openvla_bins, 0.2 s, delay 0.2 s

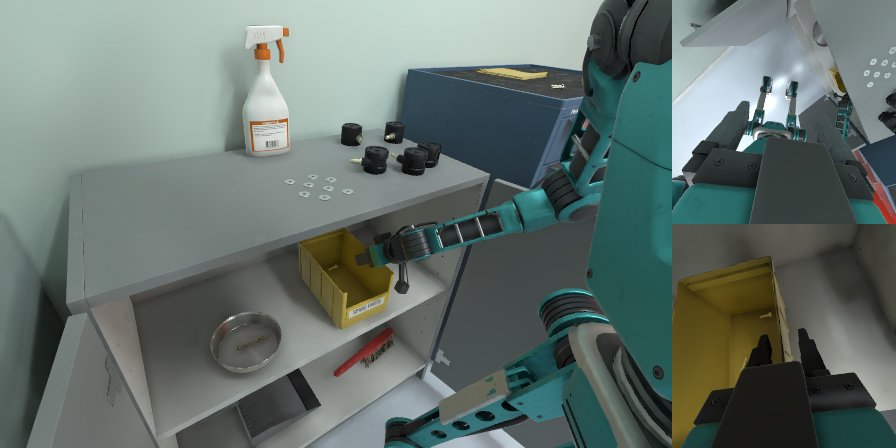R 84 91 883, -43 22 87, 85 -21 47, 40. L -20 -155 187, -5 84 54, 21 -51 83, 94. Camera 642, 5 -84 -53

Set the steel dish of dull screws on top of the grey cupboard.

136 123 107 128 128 128 109 128 128 128 128 128 128 255
